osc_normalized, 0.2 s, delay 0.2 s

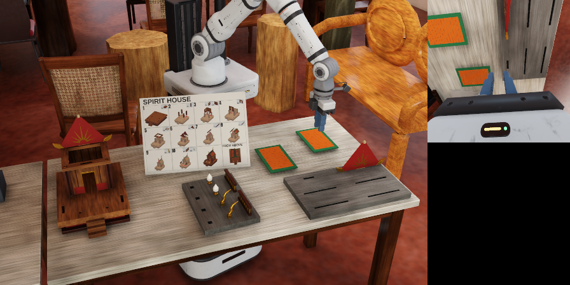R 609 140 220, 0 0 -100, 96 -26 0, 22. Base. Camera 1730 -994 1105, -73 44 -52, 53 85 -2

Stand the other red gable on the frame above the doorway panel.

[0.133, 0.265, -0.047, -0.002, -0.007, 0.000, 0.45, 0.000, 0.000, 0.000]
